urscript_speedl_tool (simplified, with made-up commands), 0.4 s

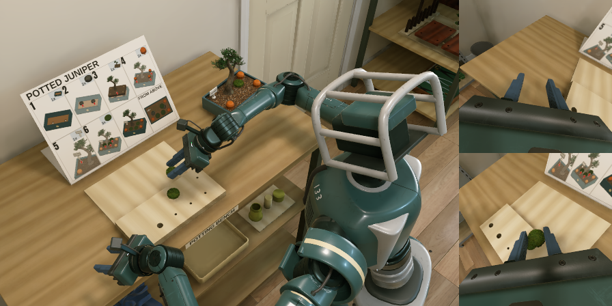R -166 1031 879, -72 68 -11, -15 0 99, 32. L -302 1031 595, -78 53 33, 39 0 92, 45. Base. Camera 1957, 0 74 67, 100 0 0

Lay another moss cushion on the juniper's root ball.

right: speedl(in_tool([-0.090, 0.197, -0.121, -0.40, 0.00, 0.38]), a=5)
right: rq_move(183)
left: speedl(in_tool([0.000, 0.000, 0.000, 0.00, 0.00, 0.00]), a=5)
left: rq_move(150)
set_base([0.000, 0.000, 0.000])
